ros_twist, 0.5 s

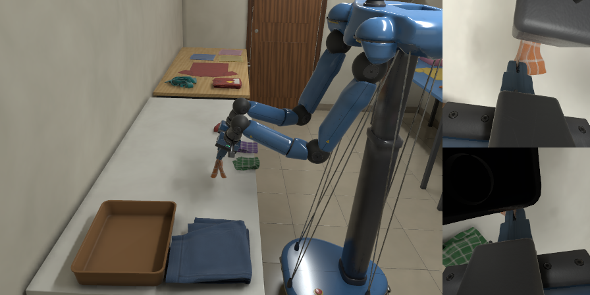R 591 -39 168, 38 0 -92, 92 0 38, 3. L 592 46 172, 36 -38 -85, -92 -1 -39, 2. Base. Camera 539 1493 950, 3 -89 -45, -100 -4 2

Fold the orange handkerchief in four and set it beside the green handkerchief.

right_twist: {linear: {x: -0.002, y: 0.017, z: -0.062}, angular: {x: 0.01, y: -0.18, z: -0.01}}
right_gripper: {position: 0.002}
left_twist: {linear: {x: -0.003, y: 0.017, z: -0.062}, angular: {x: 0.01, y: -0.16, z: -0.02}}
left_gripper: {position: 0.000}
cmd_vel: {linear: {x: 0.000, y: 0.000}, angular: {z: 0.000}}
